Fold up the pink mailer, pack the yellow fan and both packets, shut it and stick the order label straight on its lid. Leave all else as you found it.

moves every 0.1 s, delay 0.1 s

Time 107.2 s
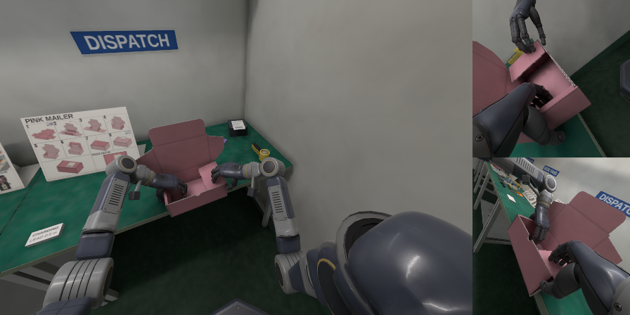C540 R483629355461591512412459525055t516513625i521583626m504583625r488583622l473586609e539635286 L430644349498600500408498461070t515496624i521410625m504412625r488415622l473413609e414610269

R497504507499482502500t500499499i500501499m500499500l500499500
R495505508499481502500t500503500i500499500m500499500r500496500l500495500
R494505508500481502500t501510500i500497500m500499500
R491505511500482501500i500496500m500498500
R487507515500482499500
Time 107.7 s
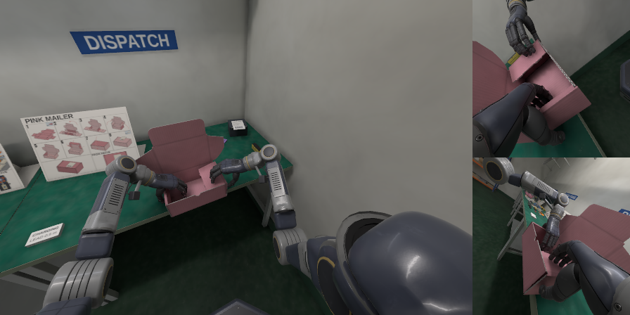C540 R481630359455589497411455493052t515514624i521581625m504582625r488579622l472580609e538627300 L430644349498600500408498461070t515496624i521410625m504412625r488415622l473413609e414610269

R485509518501483496500
R483510518501485494500t500506500i500497500m500496500l500498500
R485510515502488491500
R488509511504491489500t499508499i500498500m500497500l500498500
R492507509505493489500t498508499i500498500r500499500l500498500
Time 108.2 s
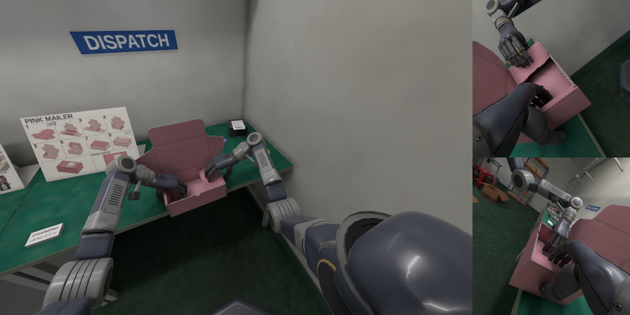C540 R475634366467594487412465467049t516514625i521578625m504579625r488578622l472578609e534613316 L430644349498600500408498461070t515496624i521410625m504412625r488415622l473413609e414610269

R493508507505494490500
R495508505505496490500m500499500r500499500
R497508502505499491500i500498500
R498507501504501492500t499506500i500496500m500497500r500499500l500498500
R499507501504501492500t499506500i500495500r500498500
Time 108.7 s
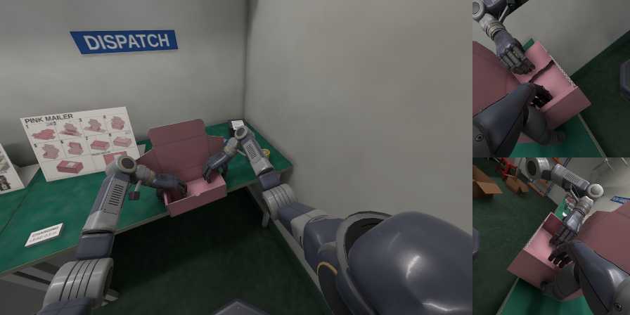C540 R474637369485599493411483458045t515518624i521578625m504579625r488577622l473576609e532609320 L430644349498600500408498461070t515496624i521410625m504412625r488415622l473413609e414610269

R500507501503500494500t500508499i500495500m500496500l500498500
R501507501502500496500t500509499i500494500m500496500l500498500
R501506501t500510498i500494499m500496499r500498499l500497500
R502505501501500498500t501510498i499494499m500496499l500497500
R502505501t501511498i499493499m500496500r500498500l500497500
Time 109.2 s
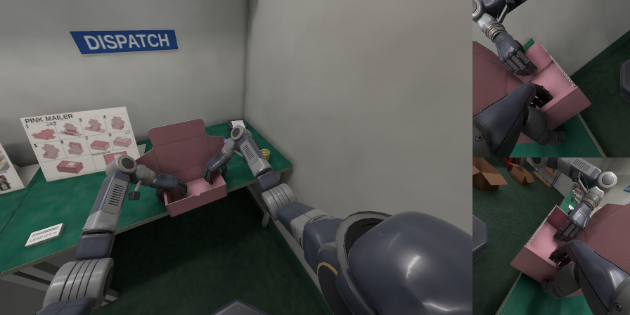C540 R475639370493600497410492457034t515524624i521572625m504573624r488575621l473573609e531608320 L430644349498600500408498461070t515496624i521410625m504412625r488415622l473413609e414610269

R502504502500500500500t501510498m500496500r500499500
R503504502499499502500t501510498i500493499m500496500r500499500l500498500
R503503501t501511498i500492499m500496500r500498500l500497500
R502502501499499502500t501511498i500491498m500495499l500497500
R503503502499499502500t501511497i500489497r500498500l500497500
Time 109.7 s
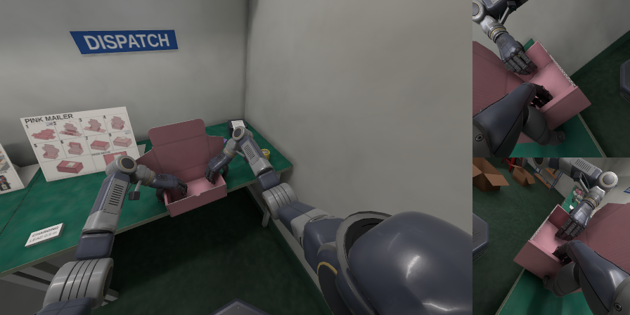C540 R477640371492600496411491456023t515531623i521569625m504569625r488572621l473569609e532608320 L430644349498600500408498461070t515496624i521410625m504412625r488415622l473413609e414610269

R503503502498500504500t501513497i500487497m500493498r500498500l500497500
R503502501497500507500t501513496m500493498r500498500
R503501501495500508500i499487496r500498500
R503501502495500509500t501514496i499485496m500492498r500498500l500499500
R503501502495501510500t501515495i499484495m500491497r500497500l500498500
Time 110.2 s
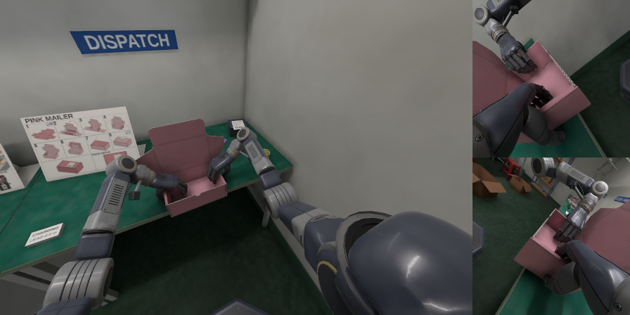C540 R478640371481598490413478456020t515533622i521568625m504568625r488569621l473566609e533607321 L430644349498600500408498461070t515496624i521410625m504412625r488415622l473413609e414610269

R503500501495501510500t501516495i500484495m500491497
R502500501495500510500t502517495i500483495m501490497r500497499
R501499501495500510500t502518494r500497499l501497499
R501499501496500507500t502519493i499486495l501496499
R500499500t502521492
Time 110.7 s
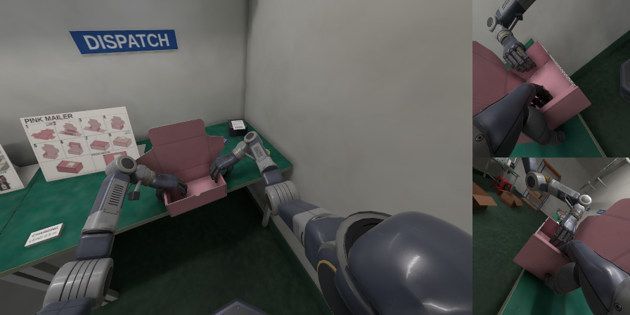C540 R478640371464591482418460458012t515535622i521562624m505562624r488565621l473565609e533605322 L430644349498600500408498461070t515496624i521410625m504412625r488415622l473413609e414610269

Rt502522491i499486495m500494497r500498500l500497500
hold
hold
Rt501511497i500494498m500498499l500499500
R500500500499501502500t500499500i500501500m500501500r500501500l501500500
Rt500498500i500502500m500502500r500503500l500502500
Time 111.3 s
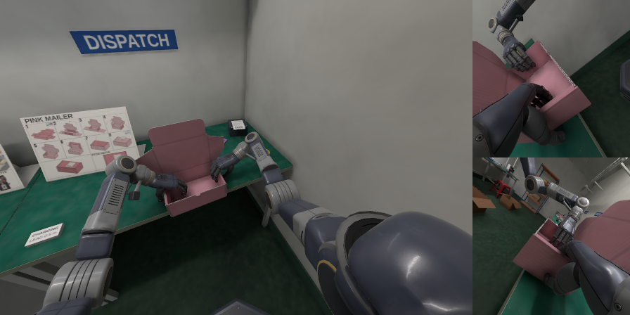C540 R478640371464591481419459458012t515535623i520562624m505562624r488563621l472565609e533605322 L430644349498600500408498461070t515496624i521410625m504412625r488415622l473413609e414610269

Rt500498500i500503500m500503500r500504500l500503500
Rt500499500r500502500
Rt500499500
Ri500499500l500501500
Ri500499500
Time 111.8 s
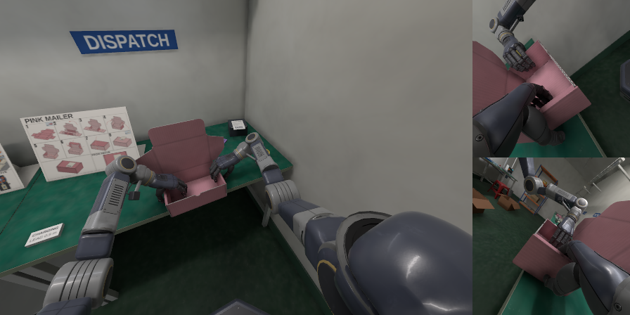C540 R478640371462591481419458459019t515531623i520565624m505565624r488566621l473568609e533605322 L430644349498600500408498461070t515496624i521410625m504412625r488415622l473413609e414610269

R500500500502500497500
R499500499505500491500
R498501499506500487500
R498501499507500486500e502502499
R498500499507500486500
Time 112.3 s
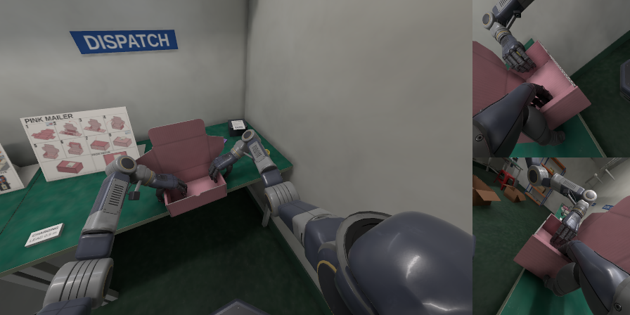C540 R478640371478597489414476456018t515531623i520564624m505565624r488566621l473569609e534607321 L430644349498600500408498461070t515496624i521410625m504412625r488415622l473413609e414610269

R499501499507501487500
R499501499505500490500
hold
hold
Rt500498501i500503501m499501501r500502501l500499500
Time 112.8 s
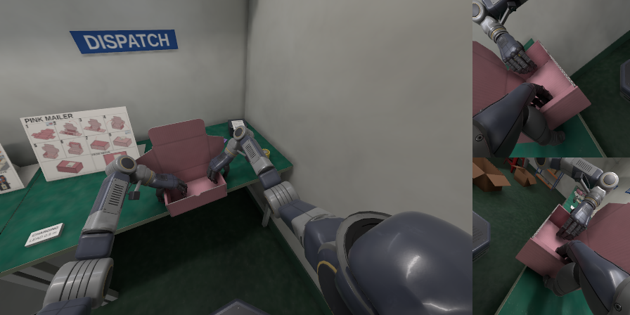C540 R478640371492600496411491455019t515531623i520565625m505565624r488566621l473569609e533607321 L430644349498600500408498461070t515496624i521410625m504412625r488415622l473413609e414610269

Rt500500502m499497501r500497501l500495500
hold
Rt500503501m500496500r500496500l500495500
Rt500505500m500501500r500495500l500495500
Rt500506500r500495500l500495500
Rt500505500r499500500l500495500
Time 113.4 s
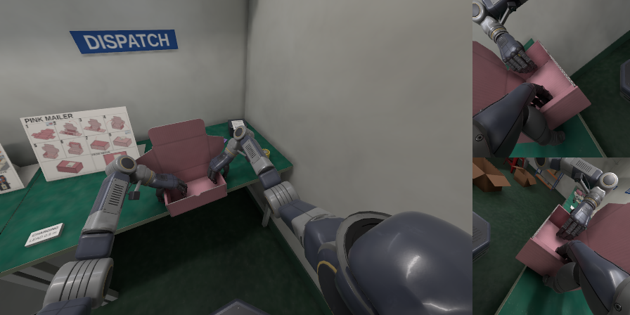C540 R478640371492600496411491455017t515534625i520568626m504565626r488563622l473562609e533607321 L430644349498600500408498461070t515496624i521410625m504412625r488415622l473413609e414610269

Rt500501500i500499500m500499500r500499499l500501500
Rt501513495i500493498m501495498r500497499
Rt503524489i500487496m501492497r501496499
Rt504531485i500484495m501491497r501495498l500499499
R500499500498501504500t503529486m500491497r501494498l500497499
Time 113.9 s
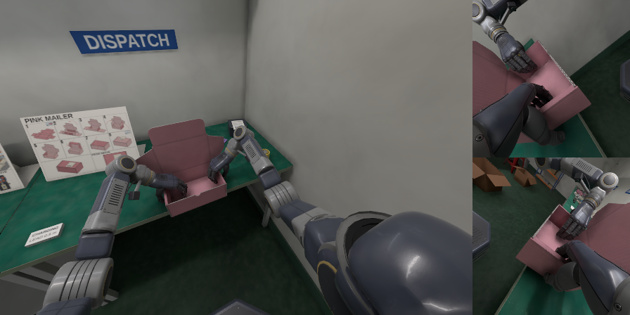C540 R478640371492600496411491455011t516538624i521564624m504564625r488563622l473563609e533607321 L430644349498600500408498461070t515496624i521410625m504412625r488415622l473413609e414610269

R501499500495501509500l500498500
R500497500494500513500t503526487m500494498r500498500
R499497500493500514500
R499497500493500515500r500497499l501497499
R500497500493500515500m500495498
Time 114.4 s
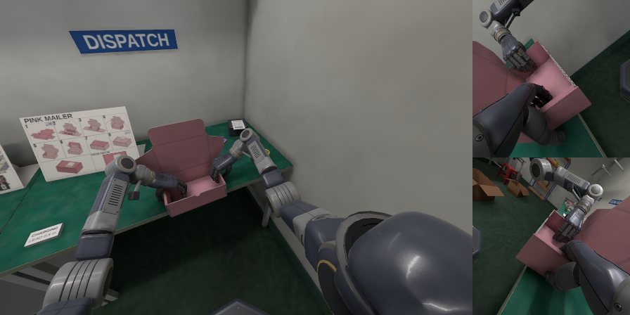C540 R479640371475596487414472457005t515539623i521559624m504559624r488560621l472563609e534606321 L430644349498600500408498461070t515496624i521410625m505413625r488415622l473413609e414610269

R500498501494501512500i499492497m500497498l501497499
Ri499494498m500499499l500498500
Rr500499500l500499500
R500499500
hold
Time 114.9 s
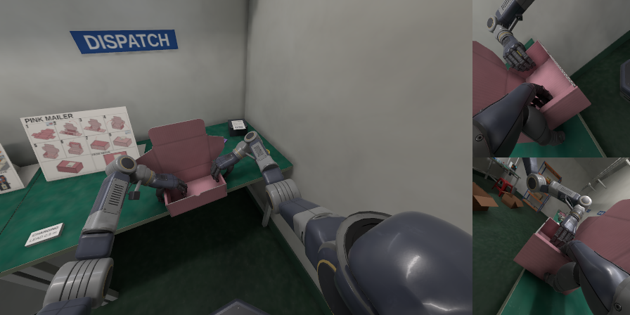C540 R479640371466593483418462457007t516536624i520558623m504558623r488558621l473565609e534605322 L430644349498600500408498461070t515496624i521410625m504412625r488415622l473413609e414610269

R500499500497502505500
R500502500t502525489i500497499m500501500l500498500
R500507500498501503500t502522492i501499501l500499500
R500512500498501502500t501519494i501500501m500502501
R500516500498501501500t500516494r500499500
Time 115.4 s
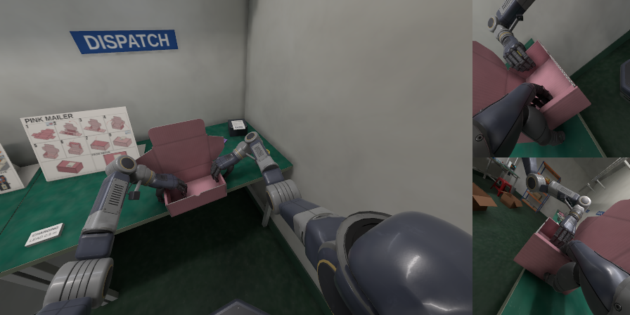C540 R478640372466592483418462457009t516537624i521561624m504559624r488559621l473566609e534605323 L430644349498600500408498461070t515496624i521410625m504412625r488415622l473413609e414610269

R500521499498502501500t500515495i500495499m500499500l500499500
R500525499498502500500t500513495i499495498r500499500l500499500
R500528499t500512496m500499499l500499500
R500528498497501500500l500499500
R501523498496501499500i500496499l500499500
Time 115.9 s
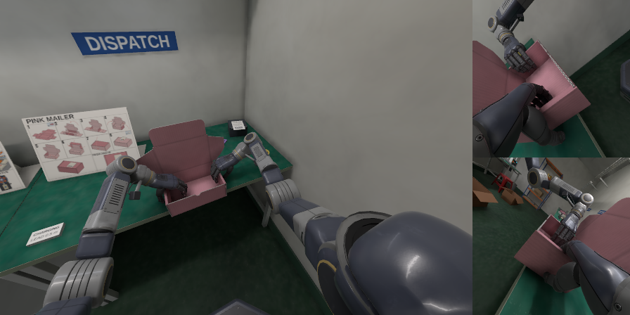C540 R478642373466593486418464456009t517537624i521563624m504559624r488558621l473569609e534606323 L430644350498600501408498461070t515496624i520410625m504412625r488415622l473413609e414610271

R501517498496501498500t499512497m500501501l500499500
R500510497498501496500i500497500l500499500
R499502497499501493500t499511497
R498499497502501490500
R497498496505500487500r500498499
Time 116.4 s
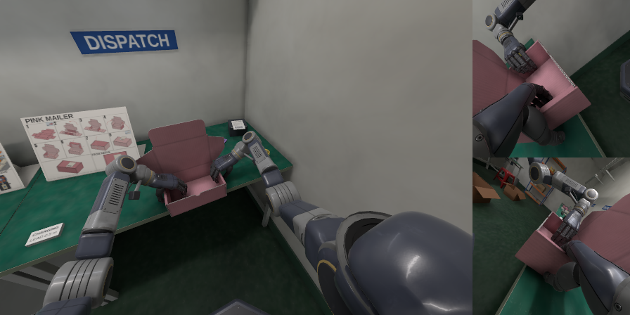C540 R478642372476596489414473457007t516538624i521561624m504560625r488559622l473570609e534607321 L430644349498600500408498461070t516496624i521410625m504412625r488415622l473413609e414610269

R497498496504500489500
R498499498502500495500t501510497m500499500
Rt501510497i500499500r500499500
hold
Ri500498499m500499499
R498500498t502518493i500494498m500496498r500497499l500499500 L500510498
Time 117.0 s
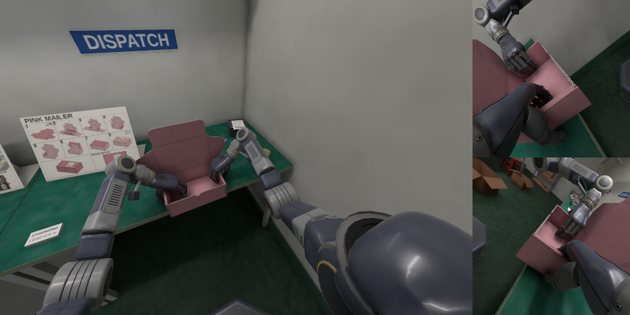C540 R478642371487599494411486456006t515539624i521559624m504559624r487559622l473569609e533608320 L430644349498600500408498461070t516496624i521410625m504412625r488415622l473413609e414610269

Rt503526488i500490496m500494497r500496498 L500507498
Ri500491497m500495498 L500506498
Rt503526488l500499500
Rr501497499
Rl500499500
Rl500499500
B503500500
Ri499491497l500499500 B510499500
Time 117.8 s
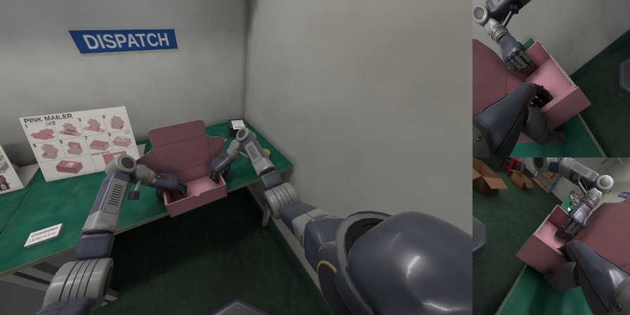C540 R479642371487599494411486456004t516540624i521559624m504559624r488559621l472567609e533608320 L430644348497600500408497461070t515496624i521410625m504412625r488415622l473413609e414610269

Rl500499500 B519499500
B529498500
Rl500499500 L499507502498499502500 B538497500
Rl500499500 B544497500
B548497500
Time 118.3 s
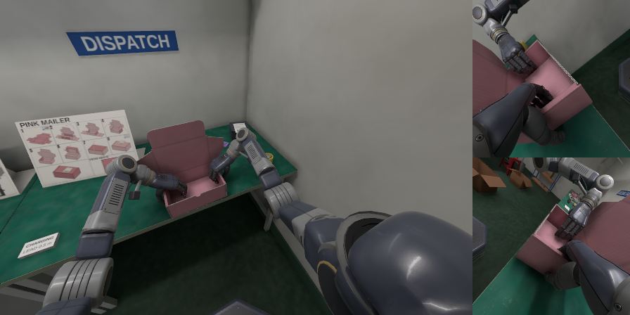C540 R478642371487599494411486456004t515540624i520559624m504559624r488559621l472566609e532608323 L430644349497600499408497461070t516496624i521409625m505413625r488415622l473413609e413610272

B551496500
B552496500
B551496500
B547497500
B542497501
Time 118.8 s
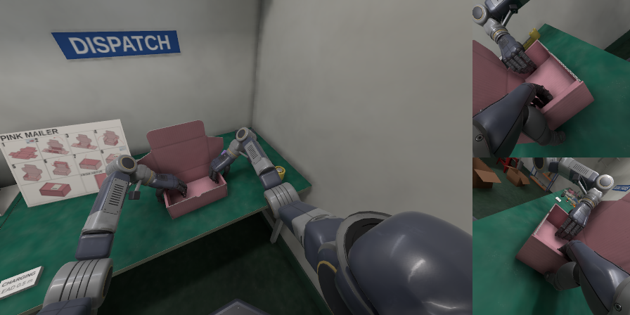C540 R478642371487599494411486456004t515540624i520559624m504559624r488560622l472566609e533608322 L430644348497600499408497461071t516497624i521409625m505413625r488415622l473413609e413610271

B535497500
B527498500
B518499500
B509499500
hold
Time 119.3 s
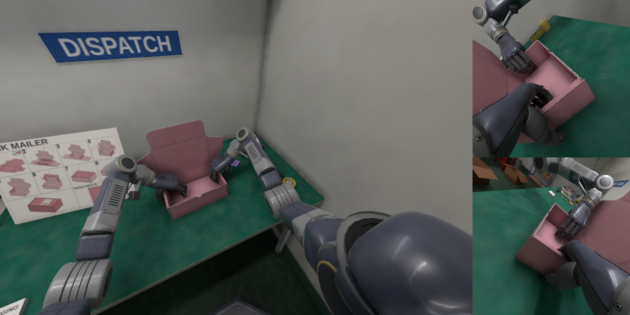C540 R479642371487599494412486456004t515539624i520559624m504559624r488560622l472566609e534608319 L431644348497600499408497461071t516497624i521409625m505413625r488415622l473413609e414610268

hold
hold
hold
R494500495 L495507496
R489500491500501500500 L489507493498501502500
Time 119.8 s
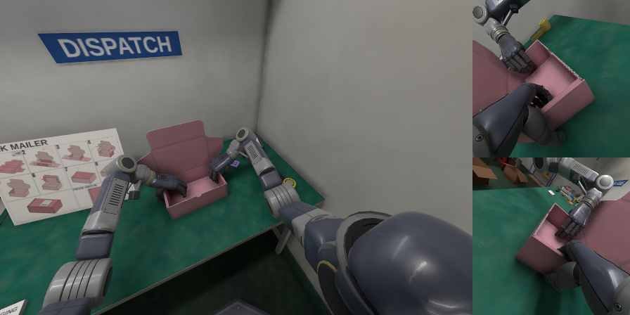C540 R478642371487599494411486456004t515539624i520558624m504559624r488560622l472566609e533608319 L430644348497600499408497461071t515496624i521408625m505413625r488415622l473413609e414610268

R486499488i500492497r500495498l500499500 L486507491
R485499488500501499500t503520492i500494498m500496499r500496499 L486506490499501502500t500496501i500502501m499501501
R489500492t501507498i500498500m500499500r500499500 L488502492499501500500t500492501i500505501m499502501
Rt500499500i500501500m500501500r500501500l500502500 L491499494499500499500
Rt500498500i500502500m500502500r500502500l500503500 L495498497t500494500m500503500r500501500l500501500
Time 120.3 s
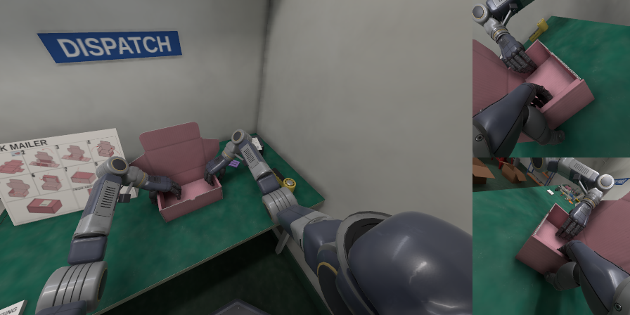C540 R473641367488599494411486457006t515538624i520559624m504559625r487560622l472565609e532611317 L424643345498600499407498463065t515492625i521411626m504413625r488415622l473413609e411610266

Rt500497500i500503500m500504500r500504500l500505500 L498498498500500500500t500495500i500503500m500503500
Rt500497500i500504500m500505500r500505500l500505500 Lt500494499i500504499m500504499
Rt500489500i500508501m500506500r500506500l500505500 Lt500493499i500505499m500504499
Ri500506501l500502500 Lt500504500i500501500m500501500
Rt500493500i500503501r500503500l500499500 Li501500500m500499501
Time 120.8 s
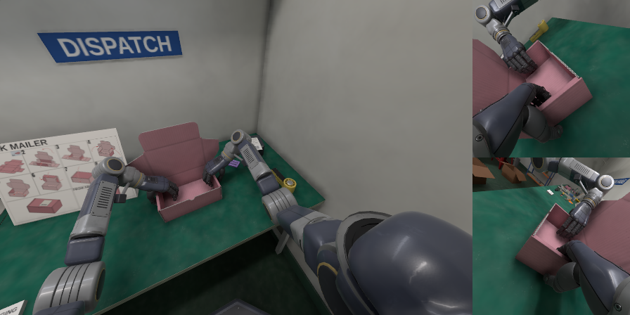C540 R473642367488599494411486457020t515530624i520566625m504566625r487566622l472572609e532611317 L423643344498600499407498463050t515483624i521417625m504418624r488416622l473414609e411610266

Rt500503500m500499501r500498500 Lt500505500i500501500m500500501r500501500l499501500
R501499499t500506500i501496500m500496500r500494500l500495500 L503500500t500508500i500495500m500494500r500495500l500497500
Rt501500500i501500500m500501500r500501500l500500501 L506501501501500501500t500501500i500499500m500499500r500499500l500498500
R502499499500501501500t500496500i500501500l500501500 L503498500501500500500l500500499
L498493498501500498500i500503500m500503500r500502500l500502500
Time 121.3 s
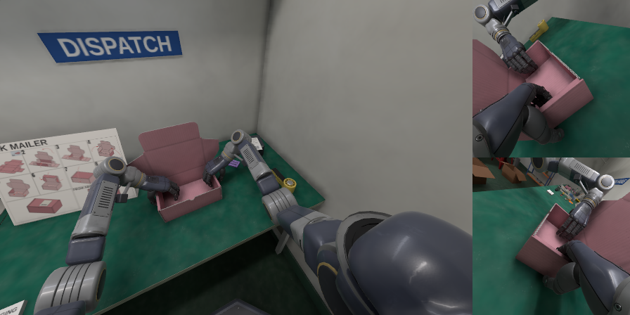C540 R473642367488599494411486457021t515529624i521566625m504566625r487566622l472569610e532611317 L424643345498600499407498463062t515492625i521414625m504414625r488414622l473412610e412610266

L496493497501500498500
L498496498i500501500m500501500
hold
hold
hold
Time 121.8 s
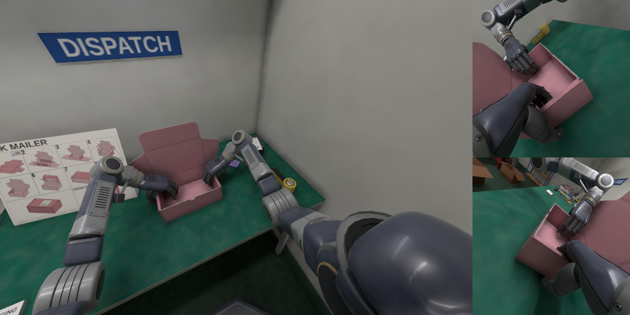C540 R474642367487599494410486458027t515526624i521567625m504568625r487569622l472570609e532611316 L423641345500600500407500463058t515490625i521417625m504417625r488415622l473414609e411610266

hold
R500499498 L500500498
R500499497 L499499497
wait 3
R500498499 L501498499
R500493499e499492501 L501493499e500492502
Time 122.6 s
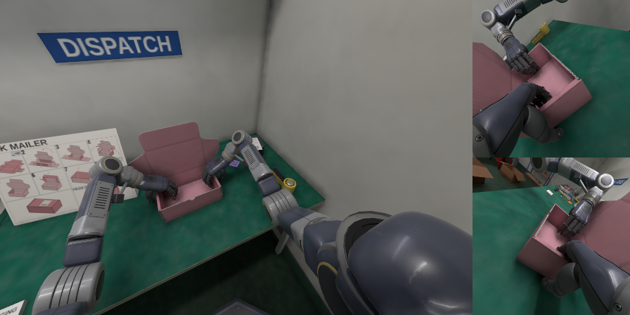C540 R473641366487599494410486458027t515526624i521567625m504568625r487569622l472570609e532612316 L423641344500600500407500463058t515490625i521417625m504417625r488415622l473414609e411610265

R500485499e499483501 L500485499e500483502
R500478499e499477501 L500478499e500477502
R501474498e499476502 L500474498e499476502
R501473499e499476502 L500474499e499476502
R500477499e499477502 L500477499e500477502
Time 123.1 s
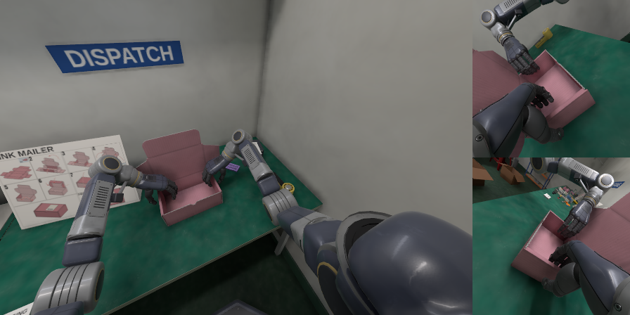C540 R474640366487599494410486458027t515526624i521567625m504568625r487569622l472570609e532611317 L423639344500600500407500463058t515490625i521417625m504417625r488415622l473414609e410610266

R500481499e499478501 L501481499e501478501
R500488499e499481500 L501488499e501482500
hold
R500499498
L500499499
